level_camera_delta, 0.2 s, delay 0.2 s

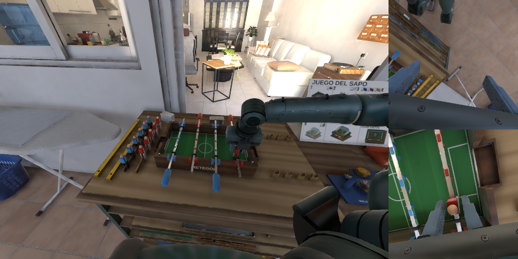R 168 401 387, 3 96 26, 99 0 -11, 30. L -303 89 47, 0 100 0, -93 0 -38, 110. Base. Head -22 38. Camera 483, 0 61 79, 100 0 0

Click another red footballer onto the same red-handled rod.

R500481500500500500500 L500500500 B500500500 E501500
